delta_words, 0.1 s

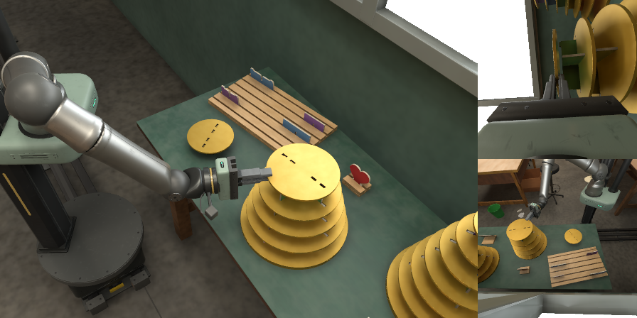R 71 828 665, 99 -2 14, 2 100 1, 5. Base. Camera 1054, 0 76 65, 100 0 0

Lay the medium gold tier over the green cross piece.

R down 5 away 1 tipright 1 close 5 B500500500
